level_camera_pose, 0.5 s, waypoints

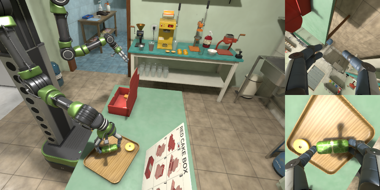R -145 691 444, 4 99 -14, -96 0 -29, 79, tips 0 -48 145, 12 48 147, -12 47 146. L -119 572 1242, 67 64 -36, -6 54 84, 51, tips 0 35 145, 12 -34 147, -12 -33 146. Base. Camera 1534, 2 61 79, 100 -4 0
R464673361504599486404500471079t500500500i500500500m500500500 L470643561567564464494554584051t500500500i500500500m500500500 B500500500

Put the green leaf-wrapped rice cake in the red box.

R462665398510599490422502438064t500501500i500499500m500497500 L470643561567565464494554584051
